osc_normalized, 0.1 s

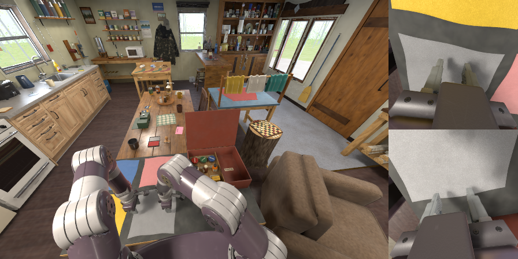R 352 97 61, 0 0 -100, 100 -5 0, 52. L 363 287 63, -1 0 -100, 100 -4 -1, 40. Base. Camera 27 -9 894, 77 -10 -63, -13 -99 0

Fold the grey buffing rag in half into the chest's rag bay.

[0.002, -0.001, -0.021, 0.000, 0.000, 0.000, -0.03, 0.002, -0.001, -0.019, 0.000, 0.000, 0.000, 0.09, 0.000, 0.000, 0.000]
